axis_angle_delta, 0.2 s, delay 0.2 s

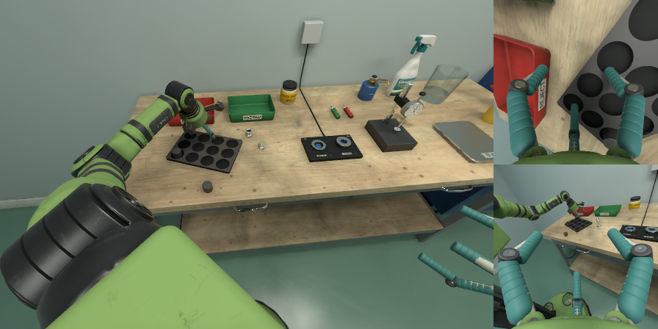R 397 -111 1152, 13 99 -7, 95 -10 29, 102. L 492 575 938, 39 17 -91, -7 -97 -21, 92. Camera 110 49 1467, 50 41 -76, 63 -78 0

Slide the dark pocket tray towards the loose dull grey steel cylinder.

right position: 0.0 0.0 0.0; gripper: 10.2
left position: 0.0 0.0 -1.6; rotation: 0.78 -0.62 -0.01 0.1
